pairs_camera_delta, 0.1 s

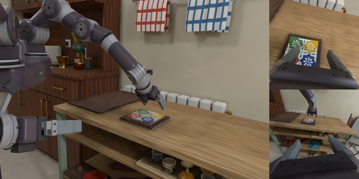R -181 94 504, 54 10 83, 84 -13 -53, 94. L 93 70 960, 38 61 70, 80 16 -58, 92. Base. Camera 1120, 4 -97 -22

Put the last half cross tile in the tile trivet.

R: position x=+0 y=+0 z=+0 rotation rx=-0.1 ry=+0.0 rz=+0.0 | L: position x=-28 y=-27 z=-21 rotation rx=-0.1 ry=-0.1 rz=-0.2 | base forward=+0 left=+0 turn_left=+0.0
